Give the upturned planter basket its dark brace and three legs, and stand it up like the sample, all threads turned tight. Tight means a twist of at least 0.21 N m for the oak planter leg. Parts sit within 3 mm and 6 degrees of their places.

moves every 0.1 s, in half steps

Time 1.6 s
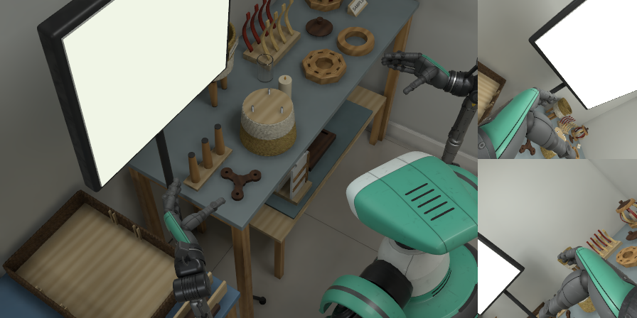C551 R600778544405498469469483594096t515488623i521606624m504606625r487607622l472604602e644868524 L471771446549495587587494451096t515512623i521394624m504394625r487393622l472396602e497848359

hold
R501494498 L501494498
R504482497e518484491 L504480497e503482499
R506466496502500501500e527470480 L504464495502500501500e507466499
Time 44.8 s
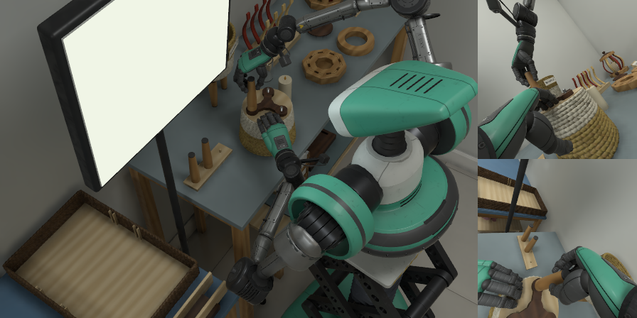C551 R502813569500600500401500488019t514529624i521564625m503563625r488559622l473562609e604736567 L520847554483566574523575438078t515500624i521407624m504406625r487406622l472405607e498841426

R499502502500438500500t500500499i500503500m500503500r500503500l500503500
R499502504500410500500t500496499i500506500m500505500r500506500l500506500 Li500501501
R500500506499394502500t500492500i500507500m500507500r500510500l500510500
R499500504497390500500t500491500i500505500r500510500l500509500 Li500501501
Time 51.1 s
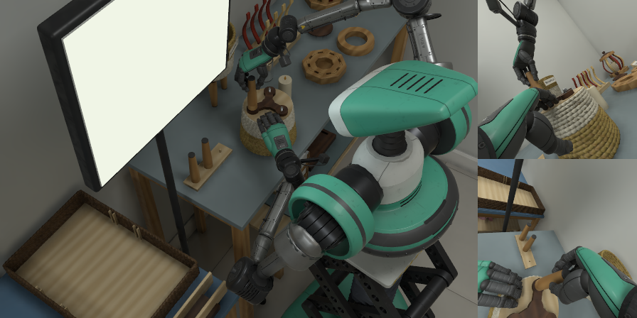C551 R502813570500600500400500494016t515532624i521563625m504563625r488558622l472560609e605736567 L520847554483566573523575438078t515500624i521406626m504406625r487406621l472405607e498840426

R496502499500496500500t500502500i500499500m501500500
R494502498498488499500t500499500i500501500m501501500r500501500l500501500
R496502499498476499500i500502500m500502500r500502500l500502500
R497502500500452500500t500500499i500503500m500503500r500503500l500503500
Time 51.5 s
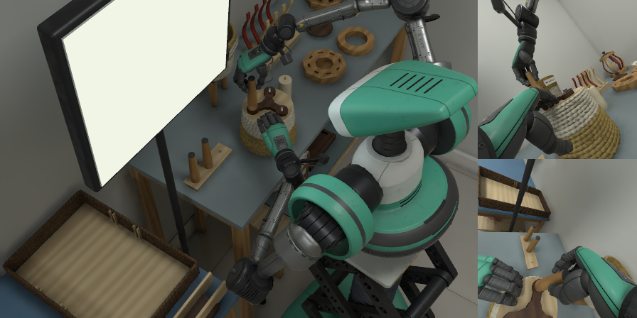C551 R502813570501600500401501485020t515529624i521564625m504564625r488559622l472561609e605740569 L520847554483566573523575438078t515500624i521407626m504407625r487406621l472405607e498841426

R499502502500422500500t500499499i500503500m500503500r500504500l500503500
R499500504499400502500t500493500i500508500m500508500r500509500l500510500
R499500504497392500500t500491500i500506500m500506500r500509500l500510500
R499500502497390500500r500510500l500509500
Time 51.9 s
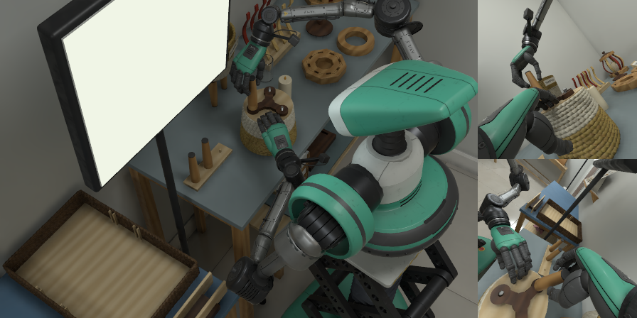C551 R502813571501600501439501420035t515521624i521572625m504572625r488568622l472572609e598757576 L520847554483566573523575438078t515500624i521406626m504407625r487406621l472405607e498841426

R499500502497390500500t500498500 Li500501499
R499500502499390502500
R498500499500390500500
R500498497498404499500 Li499501500m500514500
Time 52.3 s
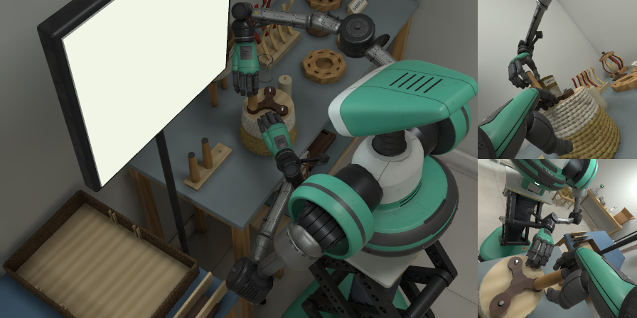C551 R502814571499600500515500401036t515521624i521572625m504572625r488573622l472574609e574766567 L520847554483566573523575438078t515500624i521407625m505407625r487406621l472405607e498841426

R498500496498434499500e419518432
R500500497498464499500
R500496500501484498500
Lm499514499
